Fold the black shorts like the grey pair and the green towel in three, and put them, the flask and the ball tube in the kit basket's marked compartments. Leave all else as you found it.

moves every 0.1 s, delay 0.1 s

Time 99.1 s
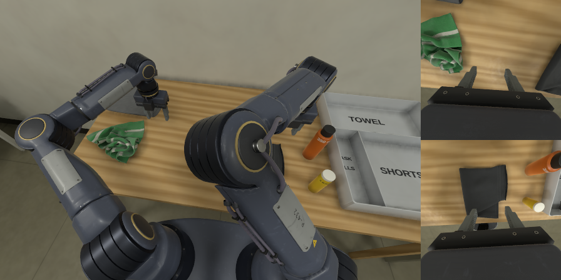C555 R559625347501600509599500488063e503553284 L446645379500600500599500488064e392597320 E508555

B506560523
B507565525
B507570527
B507572528
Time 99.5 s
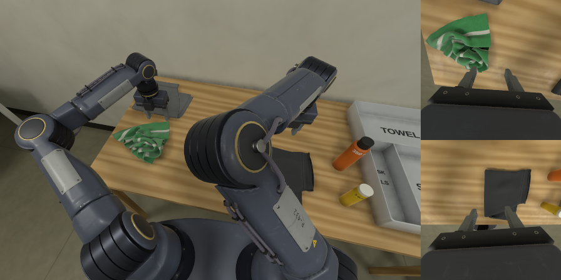C555 R558625347501600509599500488063e501553285 L446645379500600500599500488064e391597320 E508555

B507570527
L503498498 B507570527
B507567526
B506561524
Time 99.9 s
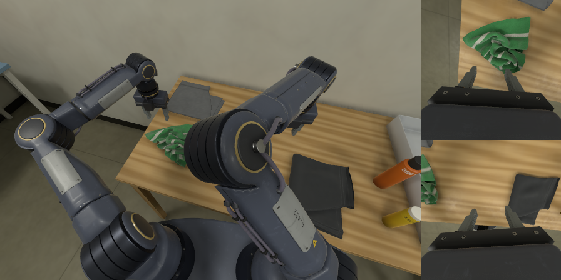C555 R559625346502600509599499488063e503553284 L447645378500600500599499488064e392597320 E508555

B506555522
B505548519
B504539515
R503500498500500501500 B503531512
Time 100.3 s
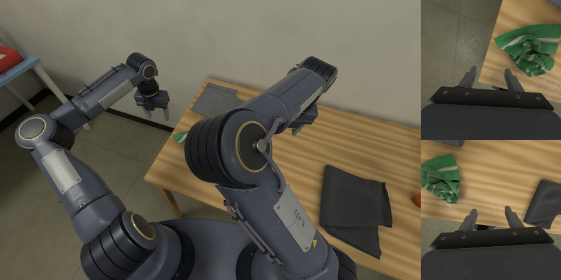C555 R559625346502600509599499488063e505553284 L447645378501600500599499488064e395597320 E508555

B503521508
B502510504
hold
hold
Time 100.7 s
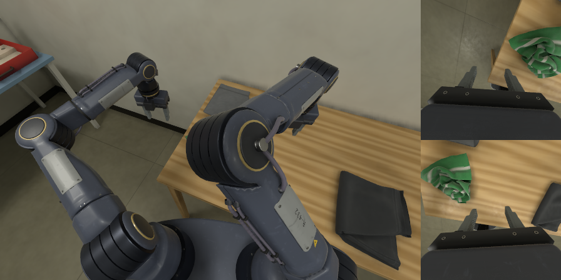C555 R560625346501600509599500488063e508553284 L448645378501600500599499488064e397597320 E508555

R500499499
hold
hold
hold
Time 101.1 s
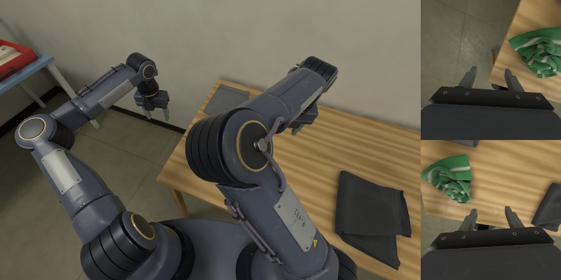C555 R559625347501600509599500488063e507553284 L447645379500600500599500488064e396597320 E508555

hold
hold
R500500501501499500500
R500501505502497499500
R499503511503494498500
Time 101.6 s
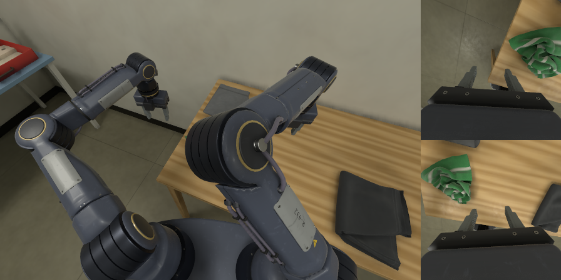C555 R559625348502599511599500490063e507553284 L447645379500600500599500488064e396597320 E508555

R499506518504491496500
R497508524506488495500
R495509530508486494500
R493510535510483494500
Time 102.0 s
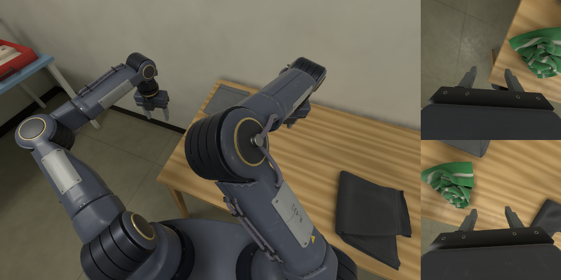C555 R557628358506598519600493506063e506555286 L447645379500600500599500488064e396597320 E508555

R491511540511481493500
R488512544512480491500
R484514548513478489500
R480515550514477489500
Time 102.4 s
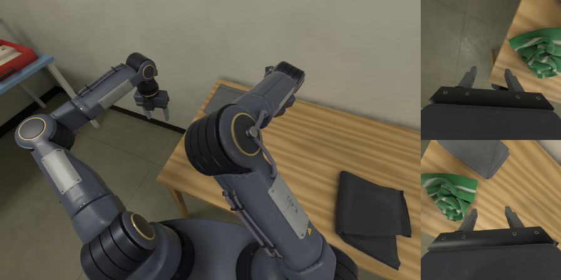C555 R552634376510593537592478531063e505559291 L447645379500600500599500488064e396597320 E508555

R477517552515476488500
R474517552516477487500
R471518551516478486500
R470519548517480485500
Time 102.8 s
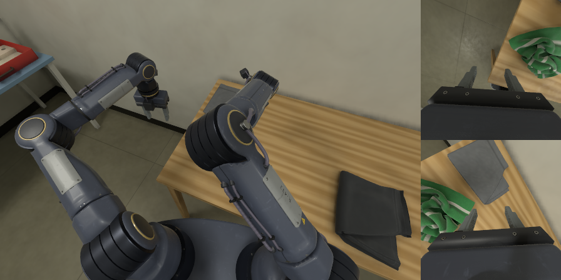C555 R542640395510582556575457550063e505564295 L447645379500600500599500488064e396597320 E508555

R470520544517481484500
R471520539516484483500
R474520533515488482500
R477523527514492482500
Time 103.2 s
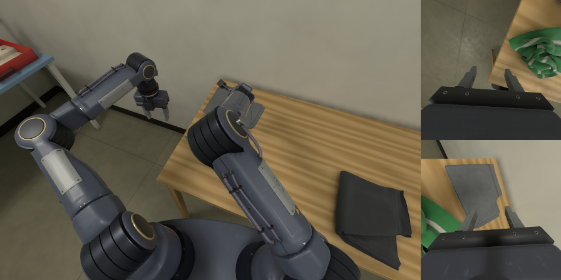C555 R528650415511563577545428552063e504574304 L447645378500600500599500488064e396597320 E508555

R483524520512496481500e506522518
R490525514509500481500e509523520
R499523507504504483500e513520520
R507522502499507485500e518517520
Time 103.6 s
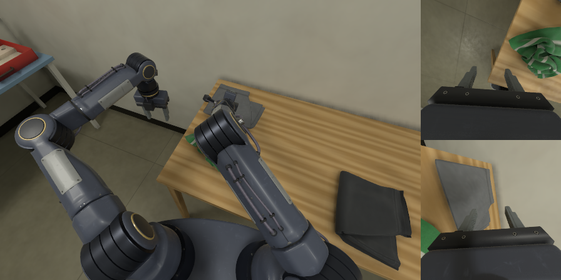C555 R523661422525548584523413543063e508583311 L447645378500600500599500488064e396597320 E508555

R513519499494508488500
R517516497490509490500
R519515494487509492500
R519515490483508495500
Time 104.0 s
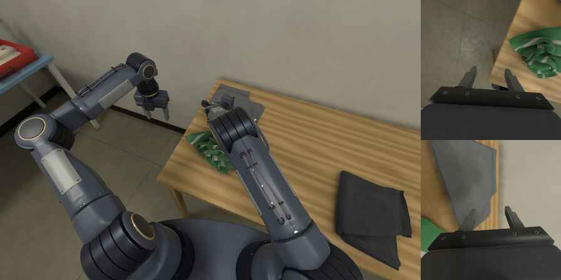C555 R529668421543553573516416551063e517587318 L447645378500600500599500488064e396597320 E508555

R518515487481507497500
R515514485479505499500
R512515482476504502500
R508513480476502504500
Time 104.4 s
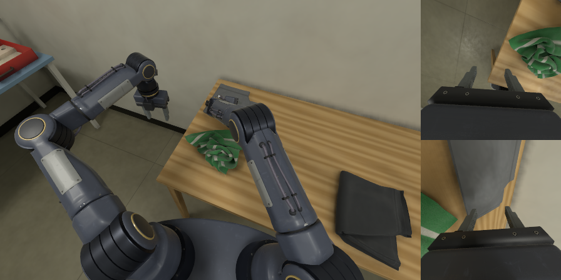C555 R535675415549571550520435573063e528589324 L447645378500600500599500488064e396597320 E508555

R505512479476499506500
R501509480477497509500
R499505481478496511500
R497502483480494512500
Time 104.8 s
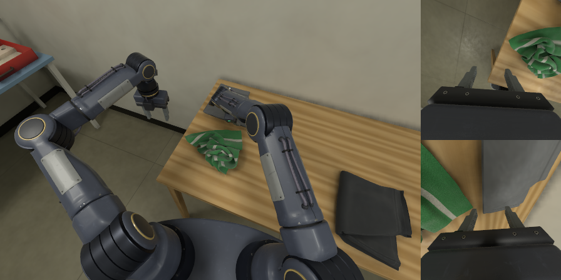C555 R536679407539589525523465591063e539591327 L447645378500600500599500488064e396597320 E508555

R495500484482493513500e517507504
R494498485485493513500
R494495487487492513500
R495494489489492513500
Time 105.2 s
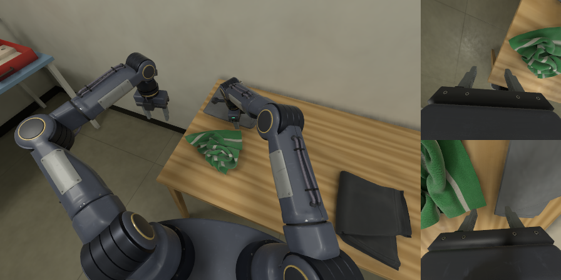C555 R533678402520598506517491598063e546593329 L447645378500600500599500488064e396597320 E508555

R495493491491493512500
R495493492492494511500
R497494493494495509500
R498495495496496507500
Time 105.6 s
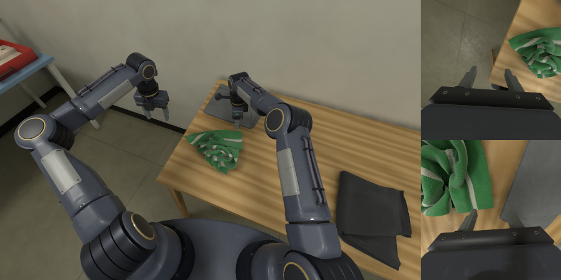C555 R531676399505600495508504600063e551595330 L447645378500600500599500488064e396597320 E508555

R499496496498497505500
R499497497499498503500
hold
hold
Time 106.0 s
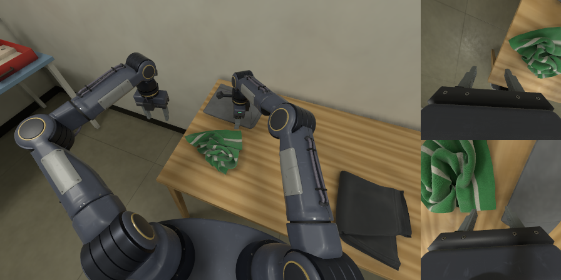C555 R530675398500600493505507600063e553595330 L447645378500600500599500488064e396597320 E508555

hold
R501499499500500500486 L505501501500503500486
R501500498 L510503503500507500500
L513505505500510500500
R501501498 L513506505500510500500
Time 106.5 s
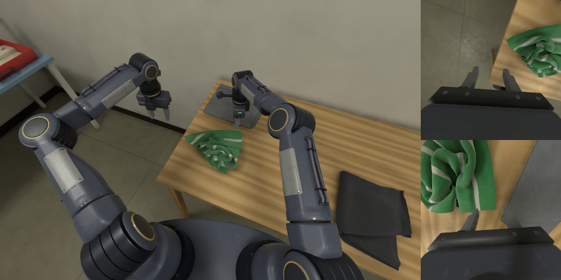C555 R530675398500600493505507600049e553595330 L450647380501600499598499479050e398598322 E508555

R501501499 L514507505501510500500
L515509505501511500500
R501502499 L515510506500513500500e513509512
R501502498 L515511507500514501500e513512512
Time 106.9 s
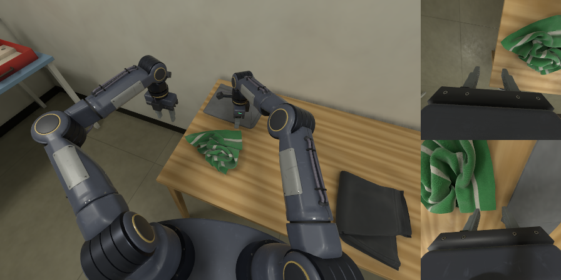C555 R531676398500600493505507600049e552596330 L455651383500600500593499464050e402600326 E508555

R501503498 L517514507500515500500
R501503498 L517515506501516500500
R501505498 L517517506501517500500
R501504499 L515518506500517500500
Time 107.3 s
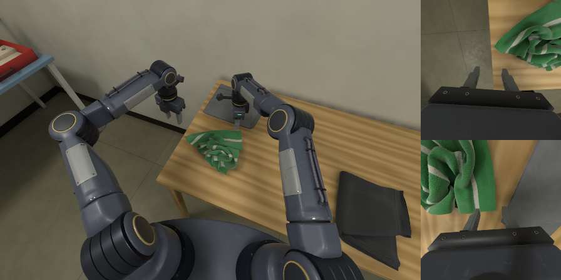C555 R530678398500600493505507600049e552596330 L461657386500600500584500446050e406604329 E508555

R500504499 L515519505500517500500
R500504498 L514519505500517500500e511514507
R500505498 L513520504500517500500e512517508
R501506499 L511521503499516499500
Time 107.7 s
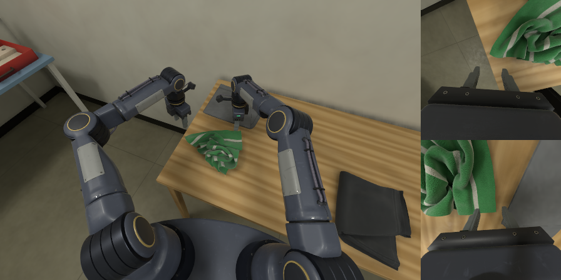C555 R530681398500600493505507600049e552598330 L468667389500600499566499425050e412611334 E508555

R501507499 L510522503499515499500
R501506498 L509521503498514499500
R501505498 L508520502498513499500
R501505498 L506519501499512499500
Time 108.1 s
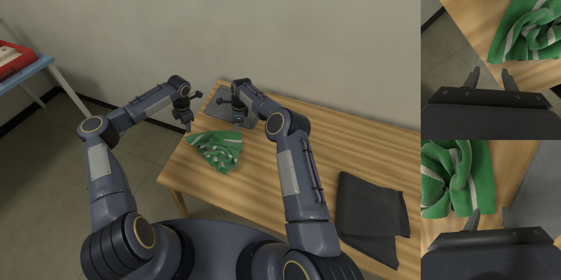C555 R530684398500600493505507600049e552600330 L471676390501600496551496414050e415615335 E508555

R500505498 L505518501499511499500e508515503
R500505498 L505516501499510499500
R500504499 L505516500499509499500
R500503499 L504513500499508500500
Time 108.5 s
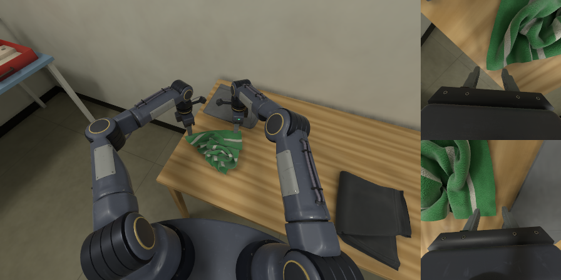C555 R530685398500600493505507600049e552601331 L473683391502600494535494406050e419620336 E508555

L502509499499505500500
L501503499500502500500
hold
L500499499
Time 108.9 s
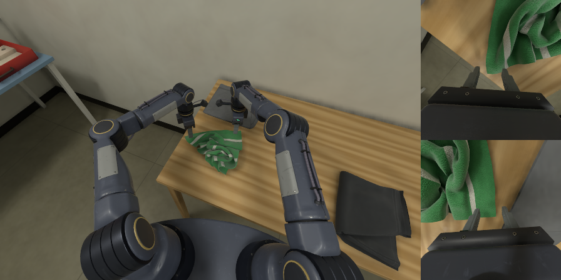C555 R530686398500600493505507600049e552602331 L474686391502600493530493405050e420621337 E508555

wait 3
L500498499
hold
hold
R501499498 L500499499
hold
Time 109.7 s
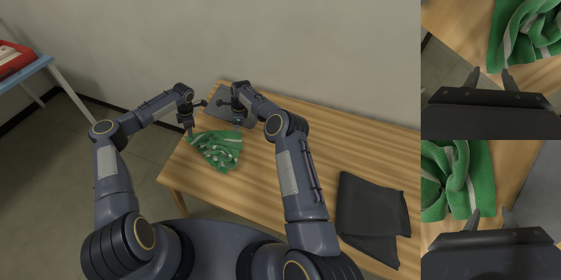C555 R530686398500600493505507600049e552602331 L473686391502600493530493405050e420621337 E508555

L500501499
R500502498 L500503500
R500504498500500501500 L500504500
R501504498 L501504500
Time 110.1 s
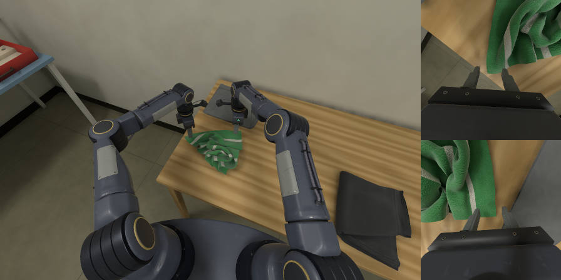C555 R530687398500600493505507600049e552602331 L473687391502600493530493405050e420622337 E508555

R501503499 L501505499
R500504499 L501505499
R500505498 L501505500
R501505498 L501505500
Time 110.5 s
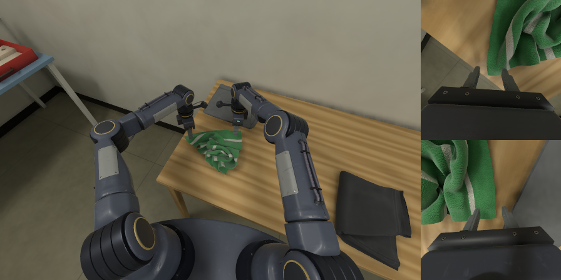C555 R530689398499600493505507600049e552604331 L473689392502600493530493405050e421623337 E508555

R501504498 L500505499
R501504499 L500505499
R501504499 L500504499
R501505498 L501504499
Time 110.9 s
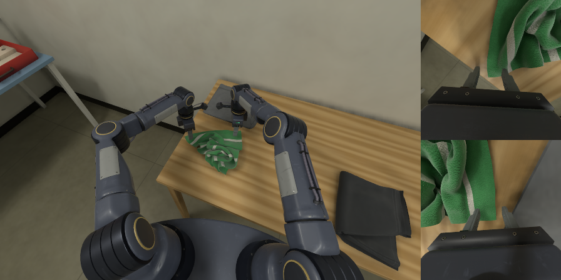C555 R530691398499600493505507600049e551605331 L473691392502600493530493405050e421624337 E508555

R500505498 L500505499
R500505498 L500505499
R500505498 L500505499e501508499
R501505498 L501505499
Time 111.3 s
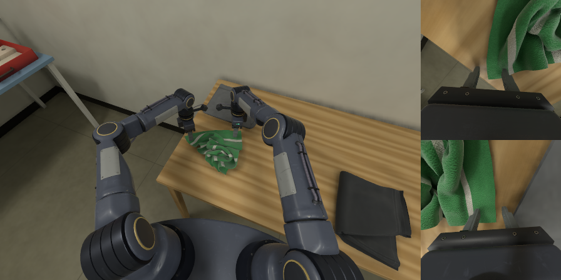C555 R530693398499600493505507600049e551607331 L473694392502600493530493405050e421625337 E508555

R501505499 L501505499
R501499498 L500499499
R501499499
hold
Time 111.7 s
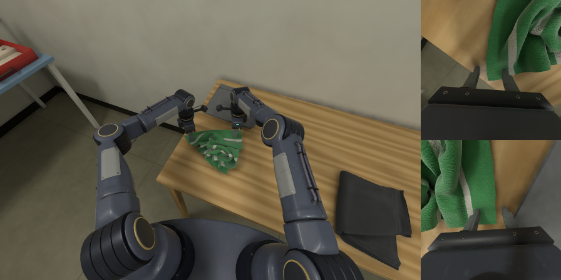C555 R530694398499600493505507600049e551607331 L473694392502600493530493405050e421626337 E508555

R500499498
hold
hold
hold
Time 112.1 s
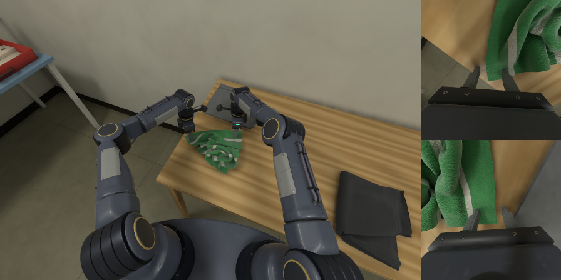C555 R530694398499600493505507600049e551607331 L473694392502600493530493405050e421626337 E508555

R500500499 L501500499
R500501499
L501501499
R500502498500500500494 L501501499500500500494
R500502497 L501501498
R500502496500500500488 L502501496500500499488
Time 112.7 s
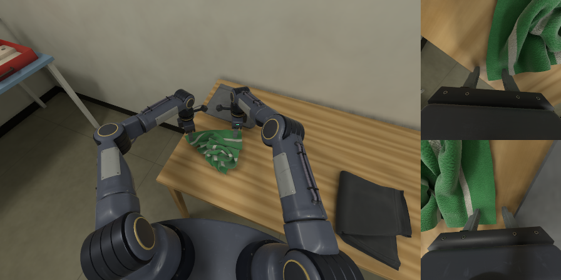C555 R530694398499600493505507600049e551607331 L473694392502600493530493405050e421626337 E508555

R500501494499500501500 L502501495499500499500
R500501493498500501484 L502501494498500499485
R500501494498500500500 L501501495
R500501494498500500494 L501501495499500500494
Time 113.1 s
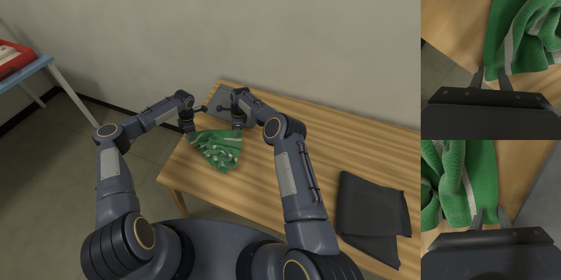C555 R530694397499600492505508600031e552606331 L474694391503600492530492405032e421626337 E508555

R500501493498500500500 L501501494498500500500
R501501494497500500494 L501500495497500499494
R501501494497500500500 L502501495497500499500
R500502494497500500494 L502501495497500499494
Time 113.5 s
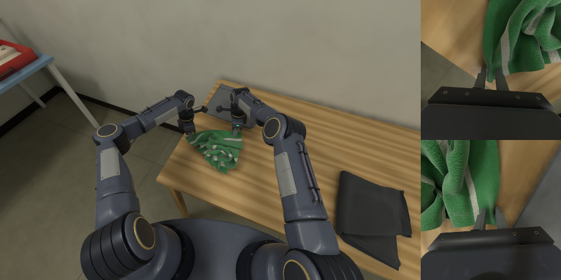C555 R530694395499599488505512599019e551607331 L474694389504599489530488405019e421626337 E508555

R500501493496500501500 L502501494496500499500
R500501494495500501495 L501501495496500499495
R500502494 L502501495497500499500
R500502495499500500495 L502501495499500500495
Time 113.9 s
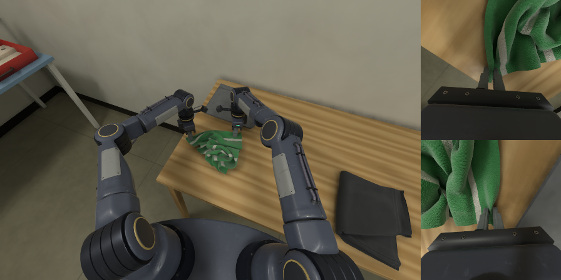C555 R530694394498599483505517598009e550610331 L475694388505599484530483406009e422626337 E508555

R500501495499500500495 L501501496500500500495
R501502497
hold
hold
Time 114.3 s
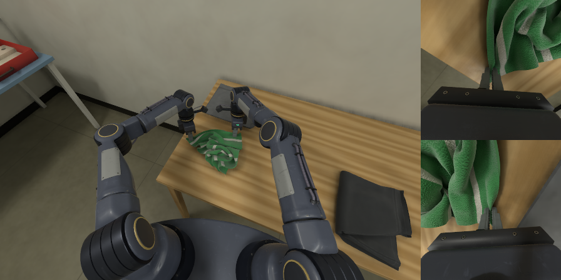C555 R530694393498598482505518598006e550610332 L475694387506599484530483406005e421626337 E508555

R501501497
hold
hold
R502502498
